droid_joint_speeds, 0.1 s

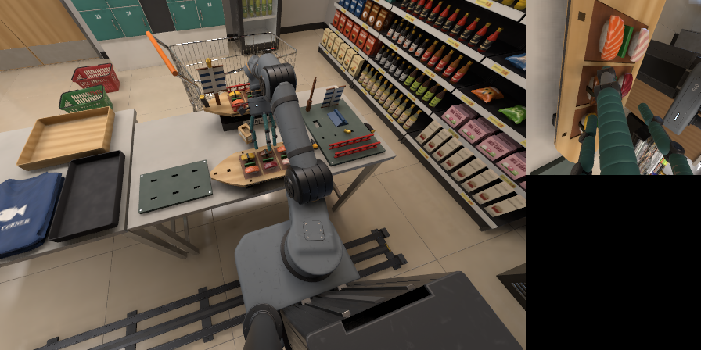R joints 16 -17 57 61 -41 125 -10, 511 -28 103, -62 4 -78, -45 -84 31, 81. Torso joints 724. Base. Camera 6 149 727, 50 -16 -85, -30 -95 0

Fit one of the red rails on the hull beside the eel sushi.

[0.31, -0.08, -0.41, 0.43, -0.03, -0.47, -0.46, 0.68, 0.000, 0.000, 0.000, 0.00]
